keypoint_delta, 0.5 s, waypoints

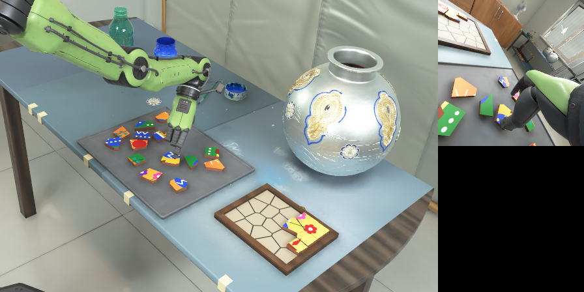R -42 871 1209, -15 99 -6, -16 -9 -98, 40, tips 15 9 125, 15 84 126, 6 44 74, -10 40 66. Base. Camera 932, 5 58 81, 100 -8 0

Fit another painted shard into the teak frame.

R475509508510502492506501502t500500500i500500500m499500500r500500500
